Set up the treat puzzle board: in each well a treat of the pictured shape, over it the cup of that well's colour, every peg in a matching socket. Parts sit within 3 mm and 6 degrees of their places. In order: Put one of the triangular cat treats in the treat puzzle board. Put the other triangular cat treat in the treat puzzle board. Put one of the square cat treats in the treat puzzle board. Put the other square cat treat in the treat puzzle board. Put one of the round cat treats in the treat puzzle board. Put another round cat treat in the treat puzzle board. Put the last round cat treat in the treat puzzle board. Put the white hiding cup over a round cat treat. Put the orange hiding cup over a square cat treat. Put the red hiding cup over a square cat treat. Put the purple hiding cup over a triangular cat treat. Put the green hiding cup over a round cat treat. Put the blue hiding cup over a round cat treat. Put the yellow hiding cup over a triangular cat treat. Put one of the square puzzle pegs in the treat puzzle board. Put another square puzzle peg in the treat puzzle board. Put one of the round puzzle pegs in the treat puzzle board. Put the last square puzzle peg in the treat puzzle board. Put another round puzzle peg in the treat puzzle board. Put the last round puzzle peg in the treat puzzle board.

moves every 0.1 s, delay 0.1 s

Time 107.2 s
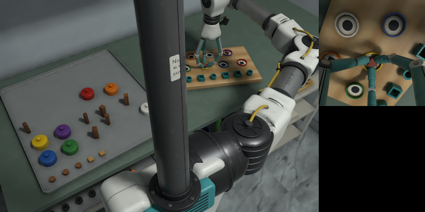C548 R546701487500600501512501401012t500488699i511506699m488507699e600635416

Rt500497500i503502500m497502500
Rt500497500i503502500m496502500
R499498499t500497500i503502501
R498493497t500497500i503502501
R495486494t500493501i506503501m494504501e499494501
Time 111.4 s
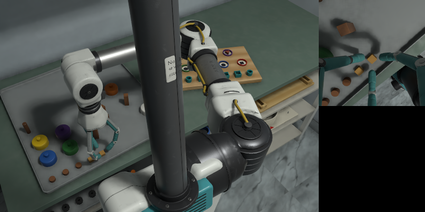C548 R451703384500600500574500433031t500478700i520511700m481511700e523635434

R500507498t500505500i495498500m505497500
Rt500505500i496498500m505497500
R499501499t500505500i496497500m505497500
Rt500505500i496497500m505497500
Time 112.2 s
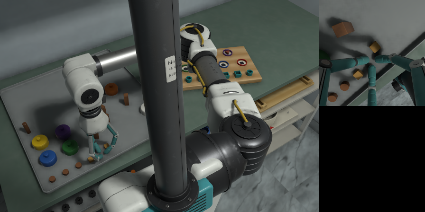C548 R451706384500600500574500433008t500489700i510506700m492505700e523637434

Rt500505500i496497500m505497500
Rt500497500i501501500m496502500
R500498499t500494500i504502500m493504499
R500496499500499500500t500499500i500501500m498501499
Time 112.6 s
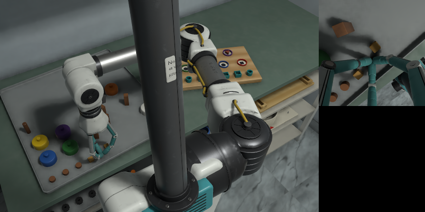C548 R451706384500600500574500433001t500493700i507504700m495503700e523637434

R500492499500497500500t500496500i503502500m496502500
R500488500500494500500t500492500i507504500m492504500
R501484501500490500500t500489500i510505500m490505500
R502481504500486500500
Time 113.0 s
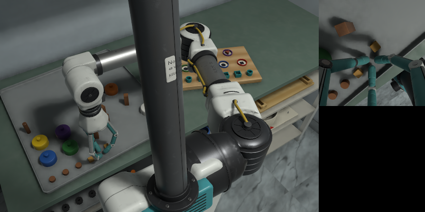C548 R451704384500600500577500436019t500483700i514508700m486508699e524635434

R503480508500484500500m497502500
R504482511500482500500
R505486513500482500500
R506491514500482500500
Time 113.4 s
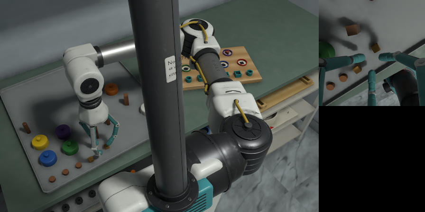C548 R452698387500600500587500450030t500479700i519511700m481511699e527633435

R505497511500484500500
R503501508500486500500
R501503504501489500500
R500503502501493500500
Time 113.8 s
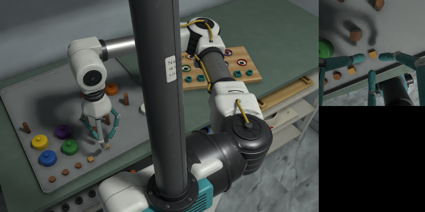C548 R453697391500600499594500466030t500479700i519511700m481511699e530633435

R500502500501496500500
hold
hold
hold
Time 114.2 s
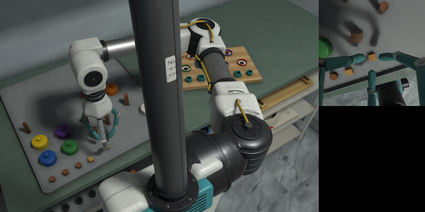C548 R454698391500600500596500471030t500479700i519511700m481511699e530634435

R499505498
R499511498
R499516498500499499500
R500518498
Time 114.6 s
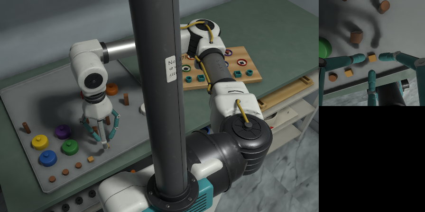C548 R453701391500600500596500471030t500479700i519511700m481511699e530635435

R500515498
R500511499500500500500e503504500
R500506499
R500503499
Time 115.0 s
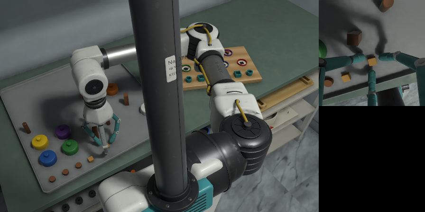C548 R454705391500600500596500472030t500479700i519511700m481511699e530637435

hold
hold
Rt500504500i497499500m502499500
R499500499t500506500i495498500m504497500
Rt500506500
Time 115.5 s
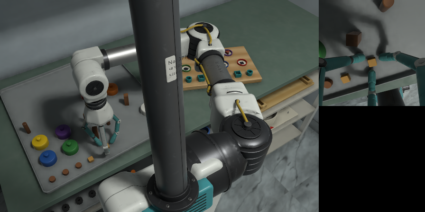C548 R454706391500600500596500472027t500481700i518510700m482510699e530637435

Rt500506500i495497500m504498500
Rt500506500i495497500m504498500
Rt500506500i495497500m504498500
Rt500503499i497498499m502499499
